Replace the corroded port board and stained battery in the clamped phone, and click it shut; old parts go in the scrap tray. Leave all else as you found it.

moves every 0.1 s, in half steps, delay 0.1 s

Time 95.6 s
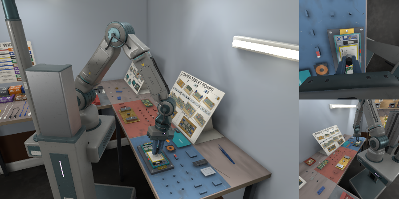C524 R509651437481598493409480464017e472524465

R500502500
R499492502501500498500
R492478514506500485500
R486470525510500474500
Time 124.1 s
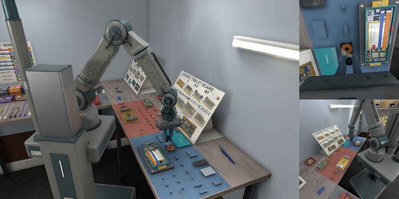C524 R524650458500600500407500463017e470522469

hold
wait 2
R505502487
R511508472500498500500e512510492
R510518474
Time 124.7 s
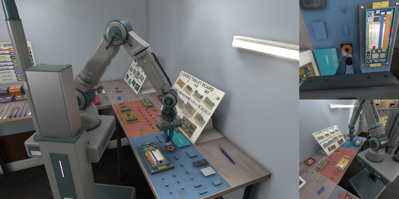C524 R525650455500600500407500463017e471523468

R506522485
R500520494
R501512498
R500508500
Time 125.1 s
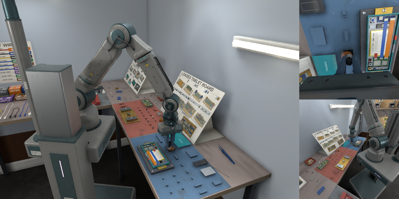C524 R525654453500600501407500462017e474525467

R500508500
hold
hold
R497484497
R488462491
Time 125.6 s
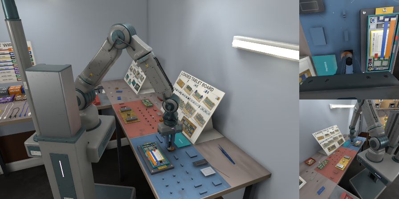C524 R525653453500600500407500462017e473524467

R466452472
R442458455
R431474444
R431492444
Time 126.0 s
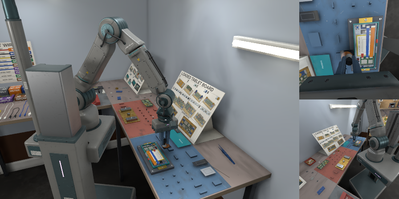C524 R515645445500600500407500462017e463518464

R441504452
R455510461
R471514476500502500500
R484514485
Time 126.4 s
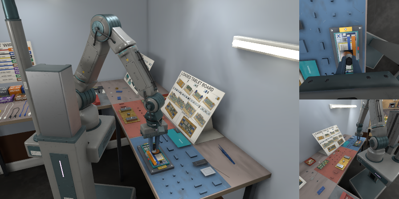C524 R506646436500600501407500463017e459517461

R494510493
hold
hold
hold
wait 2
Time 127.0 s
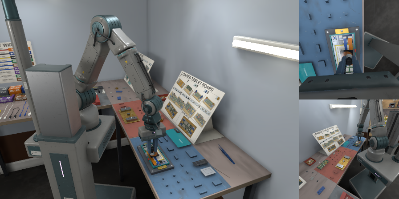C524 R504648435500600501407500463017e459517459

hold
R501498498
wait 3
R498508499500498500500
R494514498
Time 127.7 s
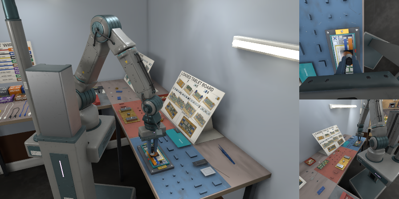C524 R505648435500600501407500463017e459517459

R496514499
R498508499
R500506500
R500504500499500504500
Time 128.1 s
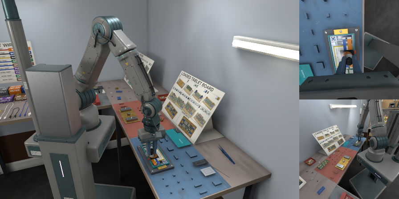C524 R504650435500600501407500462017e460518458

R502504501496500511500
R502504501492500521500
R504506501490500526500
R502508501488500525500
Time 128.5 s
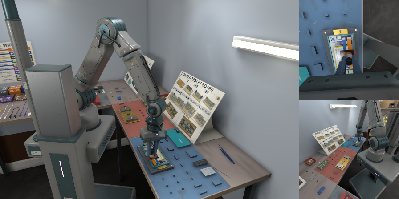C524 R504650435490599497408489462017e464520460

R502512501492500516500
R500516500
R500518500
R500514500
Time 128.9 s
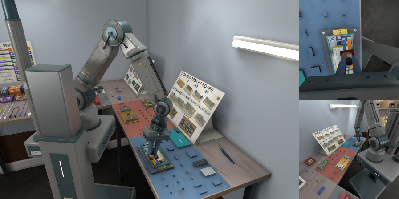C524 R504651435481598492409479463017e470522464

R500504500
R499492502503500499500
R495478509508500486500
R490468515510500474500
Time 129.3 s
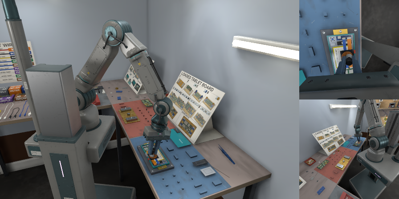C524 R505650435482598493409481463017e469522464

R491476512508500479500
hold
hold
hold
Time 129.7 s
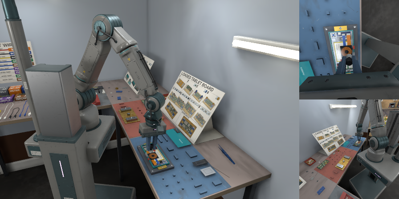C524 R503646437493600498408493462017e460517463

hold
hold
R525494497
R552490492501500498500
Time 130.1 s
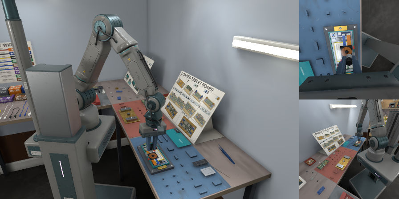C524 R503646437493600498408493463017e460517463

R582492488
R600496484501500496500
R611500484500500496500
R613500483500500494500
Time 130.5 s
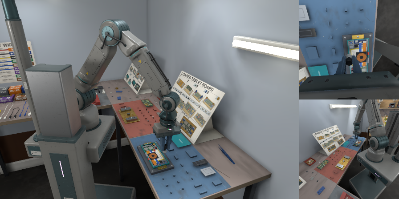C524 R522644434494600499407494463017e467521461

R611502484
R603504483501500496500
R589510485502502494500
R573514489
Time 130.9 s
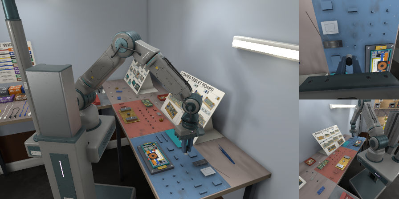C524 R547645431497600500407497463017e482535457

R547518494500500496500
R524518498500500496500
R509510499
hold
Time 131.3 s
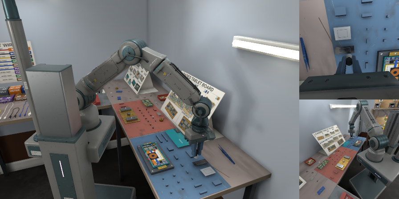C524 R553649430500600500407500463017e486539456

hold
hold
R505506487
R511512476
R510522480
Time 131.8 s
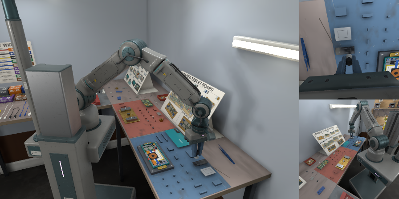C524 R554649429500600500407500463017e486540456

R504524491500498500500
R501520498
R501512498
R500508500
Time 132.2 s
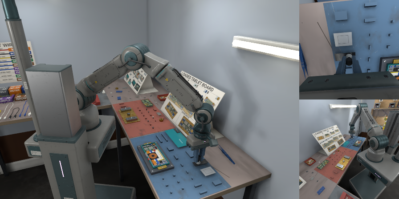C524 R555654427500600500407500463017e488544453

R500506500
hold
hold
R491480501
R477456500
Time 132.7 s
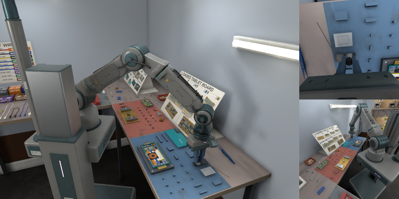C524 R555654427500600500407500463017e489544453

R443448498
R412460496
R395478494
R391492495
